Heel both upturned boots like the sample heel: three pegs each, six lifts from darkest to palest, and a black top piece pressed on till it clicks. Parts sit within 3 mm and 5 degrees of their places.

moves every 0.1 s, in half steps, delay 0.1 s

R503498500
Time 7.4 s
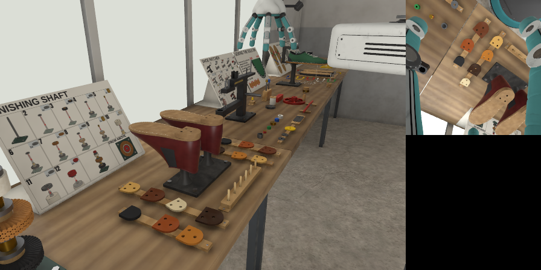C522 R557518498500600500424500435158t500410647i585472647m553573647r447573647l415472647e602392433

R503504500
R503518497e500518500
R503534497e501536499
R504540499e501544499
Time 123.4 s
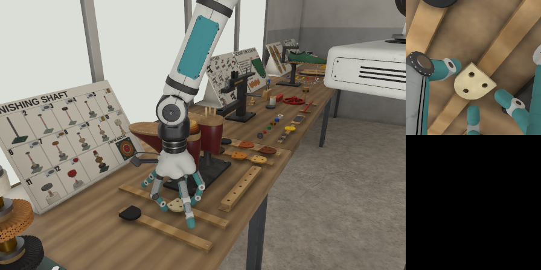C522 R485610406500600500578500562057t500464647i610464632m521529647r478530646l389464631e536458406

Rt500511500m493490500r507490500
Rt500500499m500499499r507489500
Rt500505498m498495498r501497499
R500496500t500509496i501499499m495493496r501496497l499500499
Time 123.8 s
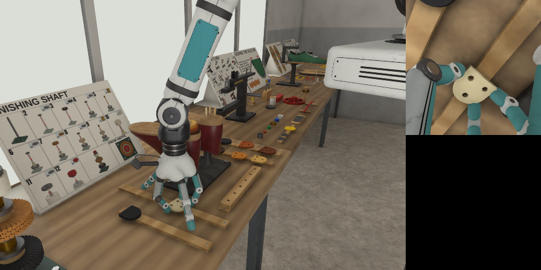C522 R486610406500600500578500563045t500469649i610464632m518525649r483525649l389464631e536458406

R500478500t500513495i498500502m494491496r501494496l503501502
R501454499500498500500t500513495i495502504m494490496r503491496l506502505
R504424499500496500500t500511496i493503506m496490496r503493497l506502505
R503404500500494500500i494502505m496489496l504501503
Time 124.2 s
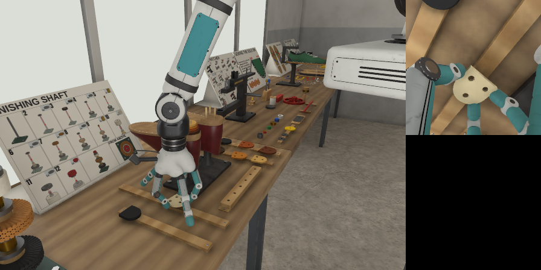C522 R485606406500600500578500563044t500470647i608465634m516525648r483525647l395466636e537455406

R503394500500494500500t500512495i494502505r504493496l502501502
R503392500500494500500i496501503r504493497
R503390500500494500500r503493497l501500500
R501390501500492497500
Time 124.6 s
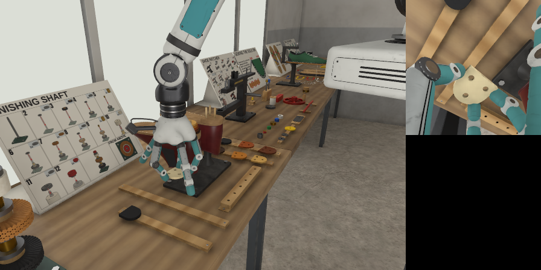C522 R485584406499600500575501567044t500470647i601467640m517525648r483525646l400468640e545438406

R504394510500492497500l502501501
R507402526500492500500l505502503
R515428556500492500500
R520458585500492500500l505501503
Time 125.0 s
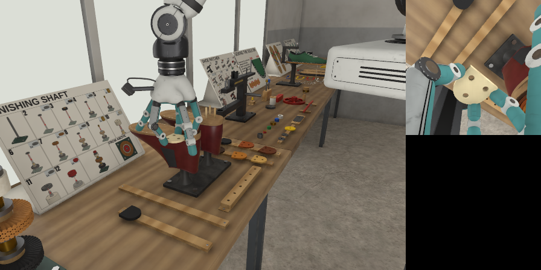C522 R486561409499600500571500571044t500470647i600467640m517525648r483525646l402468641e556423408

R522488596500492497500
R521506595501492499500
R516512574
R513506550500496500500
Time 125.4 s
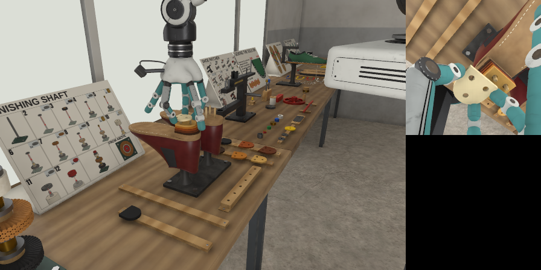C522 R490557428500600500566500575044t500470647i600467640m517525648r483525646l407469644e560420417

R509500525
hold
hold
hold
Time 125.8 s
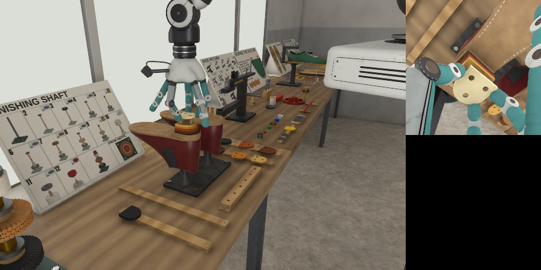C522 R492558435500600499565500576044t500470647i600467640m517525648r483525646l407470644e560421420

R504506499504504504500
R506514497507506507500
R504514496505504506500m496489496r502493498
R501512499
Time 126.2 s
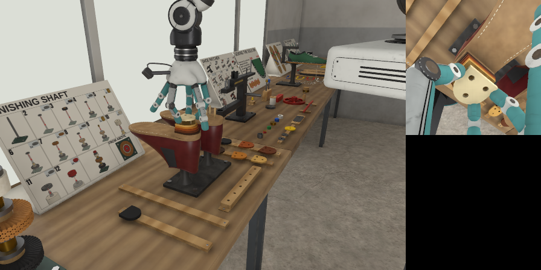C522 R492560435498600502566500575044t500470647i600467640m517525648r483525646l407470644e560421419

hold
hold
hold
R503500500
